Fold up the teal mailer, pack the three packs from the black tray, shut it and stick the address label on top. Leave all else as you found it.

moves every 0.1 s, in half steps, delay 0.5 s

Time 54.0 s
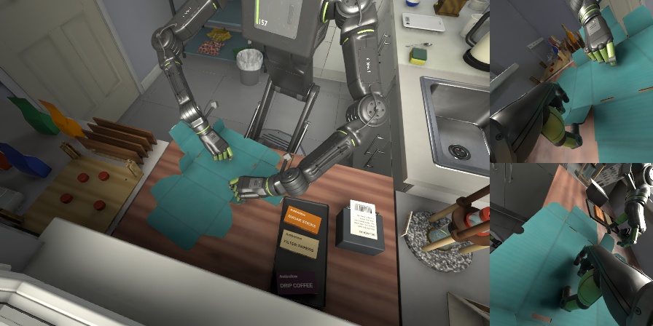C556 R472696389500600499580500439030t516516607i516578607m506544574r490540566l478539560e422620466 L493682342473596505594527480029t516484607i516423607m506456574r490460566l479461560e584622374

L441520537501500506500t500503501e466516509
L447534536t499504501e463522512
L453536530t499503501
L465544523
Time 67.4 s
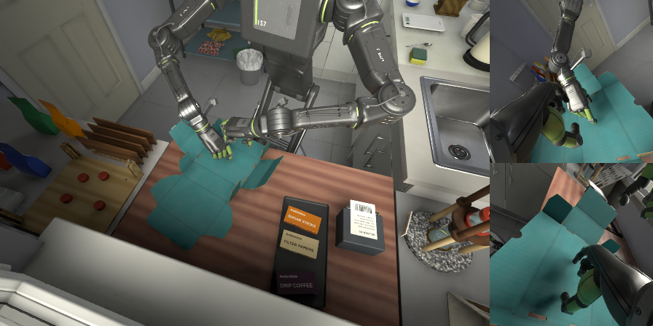C556 R471690388500600500579500439058t512498621i514599624m506544574r490540566l478539560e420617466 L490657381479597510588523458029t516484607i516423607m506456574r490460566l479461560e595608369

R527508443501500502500 L554538561503502505500
R515520466 L544546551503502505500
R506528487498500501500e526510480 L525554531e511516515
R500530500 L507560512
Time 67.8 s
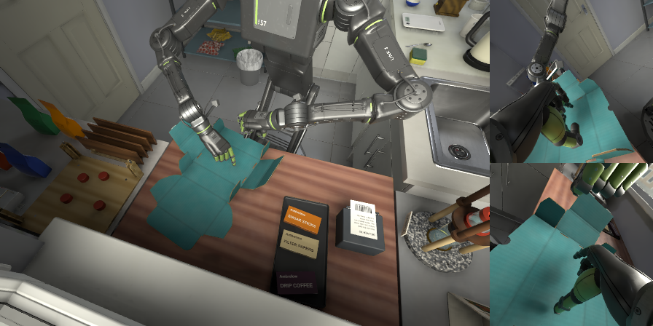C556 R476689380500600501579501439072t515488623i515606623m506544574r490540566l478539560e426618458 L504663396474596512586529457029t516484607i516423607m506456574r490460566l479461560e609609375

R498524504 L497556499
Rt500502501 L495546491
R496524505t500503501 L484514472
L473480458
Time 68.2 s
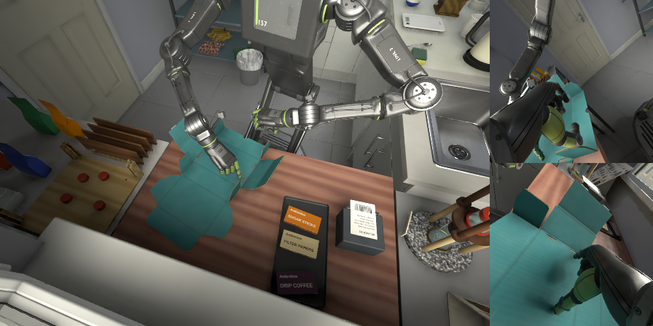C556 R480693371499600501579501439073t515487623i515606624m506544574r490540566l478539560e434620450 L513673407471594515584533457029t516484607i516423607m506456574r490460566l479461560e617612381

Rt499504501 L472466456
Rt499505501 L474468460t498500500
Rt499505502i499501500 L474474460
Rt499506502i500501500 L473480458t495499500
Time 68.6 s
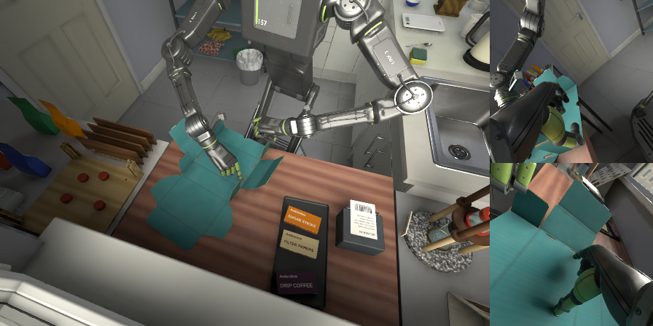C556 R480693370500600500580500439074t516485622i516605624m506544574r490540566l478539560e435620450 L512682405471594515584533457029t516484607i516423607m506456574r490460566l479461560e614617382

Ri502501500 L471486454
Rt500506502 L469494455t494500500e471500487
Ri504500500 L469502455t493500500
Rt501506502 L472512456t492500500
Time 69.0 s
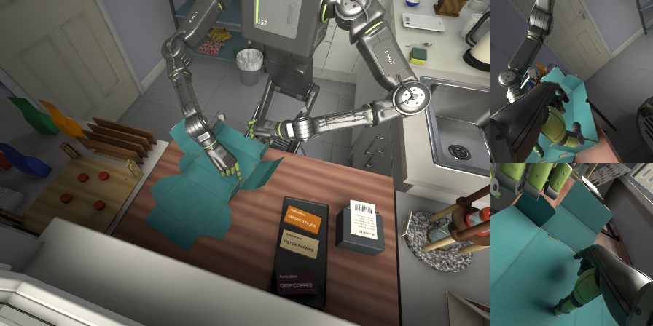C556 R480693370499600500579500439074t515486622i513605624m506544574r490540566l478539560e435620450 L507676397471594515584533457030t519484607i516423607m506456574r490460566l479461560e610615379

Ri504500501 L476522459t493501500
Ri504499501 L479526464t495502500
Ri504499501 L485524479
L493516492t501503500
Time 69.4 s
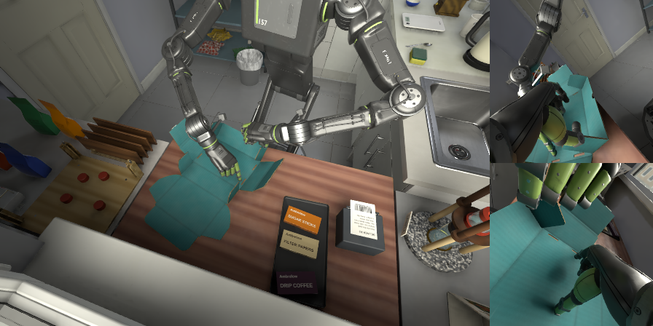C556 R480693370499600500579501439073t514487623i513607623m506544574r490540566l478539560e435620449 L500672387471595514584532457028t517483607i516423607m506456574r490460566l479461560e605614376

Ri504498501 L504496502500500500500
R500520512t500507502 L508476509499500498500t504502500
R501498513t499507502 L505460509498500497500t504502500
R500476516 L502450503500502496500t504501500
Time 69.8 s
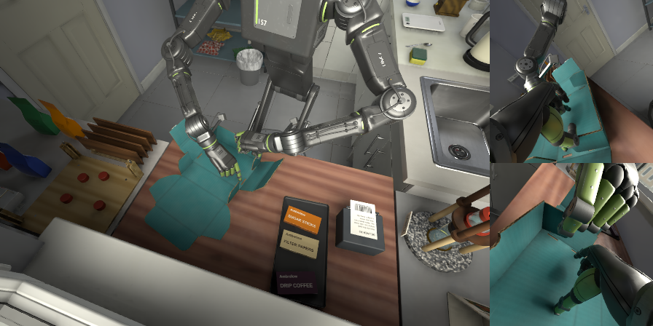C556 R480693370499600500579501439073t516487623i515607623m506544574r490540566l478539560e435620449 L496674380471595514584532457028t510483606i516423607m506456574r490460566l479461560e599617375

R495474526i502497501 L494444494498504492500t503500500
R486484543t500498499i498499500 L485446483494504490500t501499500e474462476
R480494561499500498500t500495499i497501500 L474454476493504488500
R477498567498500497500 L468466465492506486500
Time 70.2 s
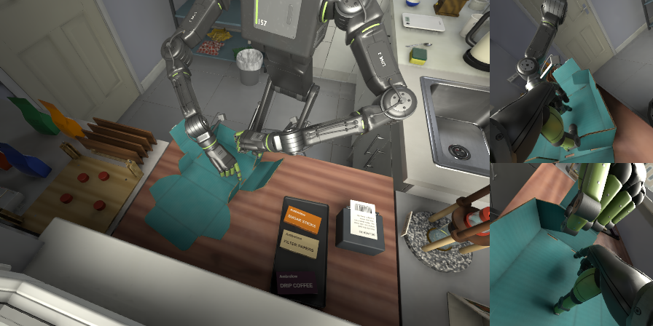C556 R480692370499600501579502439071t515489623i517607623m506544574r490540566l478539560e435619450 L497670381473595513585530456030t514484607i516423607m506456574r490460566l479461560e600614374

R480508553t500497499 L467480464493504488500
R489518532 L470490469495502491500
R497526515 L484496481497502495500
R501526506
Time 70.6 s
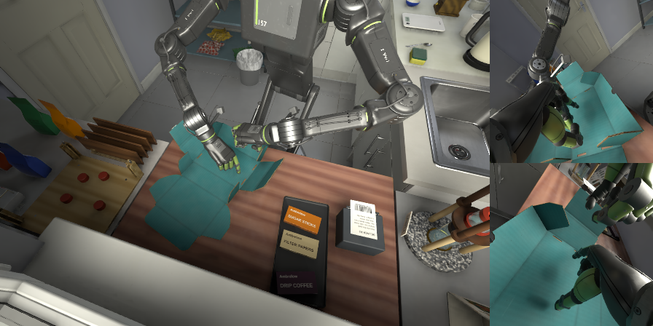C556 R476689380499600500579501439069t515490623i516606624m506544574r490540566l478539560e427617457 L494658376482598510585521452029t516484607i516423607m506456574r490460566l479461560e596607370

R500518504
R499518505t500502501
Rt500503501 L498500501
hold
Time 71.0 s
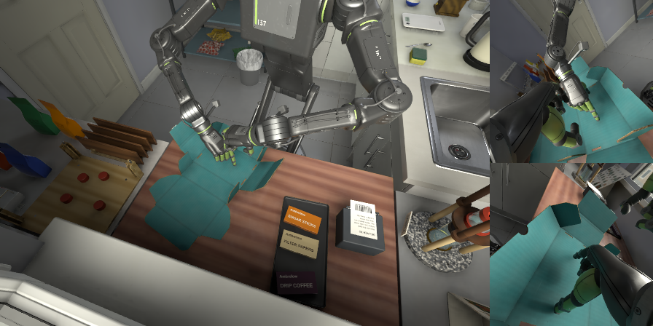C556 R474693386500600500579500439072t515487623i516606624m506544574r490540566l478539560e423619464 L489657370488599508585514450029t516484607i516423607m506456574r490460566l479461560e587605367

hold
Rt500504502
L501498502
Rt500505501
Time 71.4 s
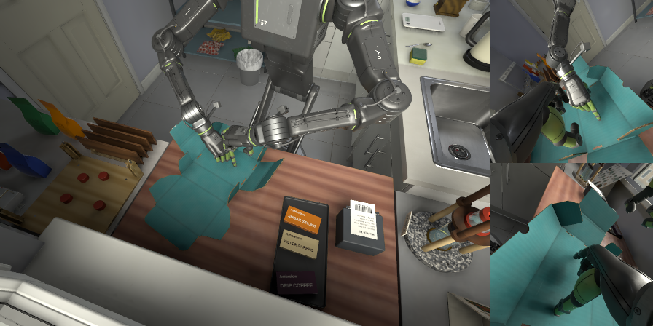C556 R474693386500600500579500439074t515486622i515605624m506544574r490540566l478539560e424619463 L489657370488599507585514450029t516484607i516423607m506456574r490460566l479461560e586605367

Rt500505501i499501499 L501498502
Rt500506501 L499498503
Rt500506502
Rt500506502
R499518505499500498500
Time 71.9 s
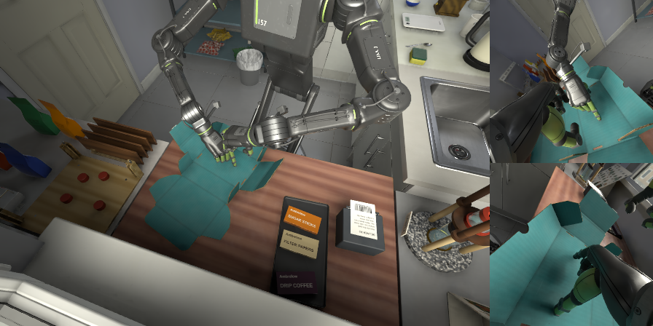C556 R474693386500600500579500439073t515486622i516605624m506544574r490540566l478539560e424619463 L489657370488599507585514450029t516484607i516423607m506456574r490460566l479461560e587605367

Rt500507501
Rt500506501
Ri500498500
Ri500496501
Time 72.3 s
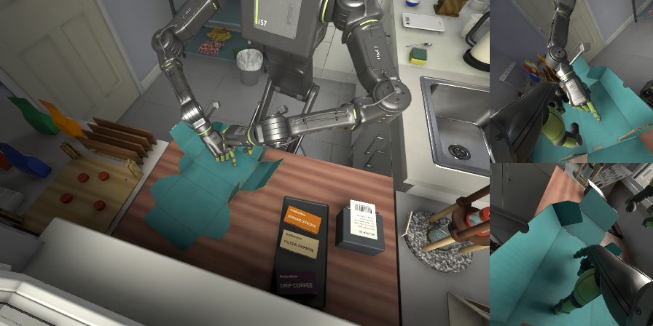C556 R474693386500600500579500439074t515486622i515606623m506544574r490540566l478539560e424619463 L489656370488599507585514450029t516484607i516423607m506456574r490460566l479461560e587605367

Ri500494502
Ri500491503
Rt499506501i500489503
Ri500488503
Ri500486504
